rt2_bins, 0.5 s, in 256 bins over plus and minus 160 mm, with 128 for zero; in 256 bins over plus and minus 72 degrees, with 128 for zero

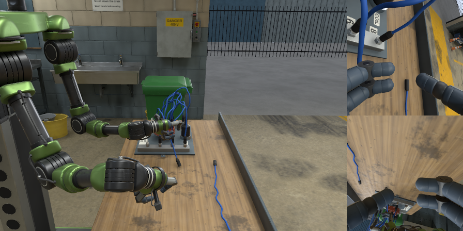R 593 -392 206, 7 56 -82, -93 -27 -26, 26, tips 0 -22 129, 12 21 130, -12 21 131. L 658 137 182, 62 60 -51, 70 -13 71, 25, tips 0 22 129, 12 -21 130, -12 -21 130. Base. Camera 648 -1086 750, 0 93 -36, 100 1 1

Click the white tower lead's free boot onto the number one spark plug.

0 128 128 128 128 128 128 202 128 128 128 128 128 128 128 128 128 139 91 93 99 180 160 203 128 128 128 128 128 128 128 128 128 128 128 128
